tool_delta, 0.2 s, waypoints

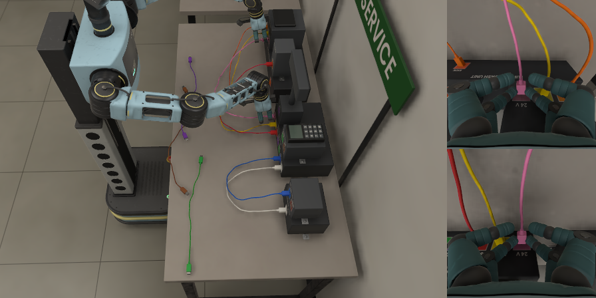R 187 1229 932, 25 97 1, -3 0 100, 17, tips 19 -17 109, 19 17 109, -19 14 130, -19 -13 129. L 179 1136 1300, 24 97 0, -2 1 100, 17, tips 19 17 109, 19 -16 109, -19 -14 129, -19 13 129. Base. Camera 1270, 0 85 53, 100 -1 0

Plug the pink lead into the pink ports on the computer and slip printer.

R500500502500500500501t500500500i500500500m500486494r500513494 L499500503500500500501t500500500i500500500m500514494r500487495
